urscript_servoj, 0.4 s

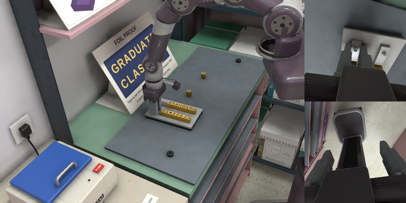R joints -27 -1 23 142 0 17 27, 236 -98 1153, 0 0 -100, 0 -100 0, 94. L joints 73 59 32 70 0 18 -11, 179 587 907, 0 1 -100, 89 -45 0, 18. Torso joints 909. Base. Camera -892 523 1783, 79 6 -61, 2 -100 -7
servoj([-0.4693, -0.0252, 0.4049, 2.4719, 0.0009, 0.2911, 0.4686]) # right
rq_move(0) # right
servoj([1.2806, 1.0249, 0.5669, 1.2266, 0.0026, 0.3148, -0.1837]) # left
rq_move(207) # left
set_torso([0.909])
set_base([0.000, 0.000, 0.0000])

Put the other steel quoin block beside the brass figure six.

servoj([1.2808, 1.0288, 0.5661, 1.2236, 0.0016, 0.3154, -0.1830]) # left
rq_move(174) # left
set_base([0.000, 0.000, 0.0003])
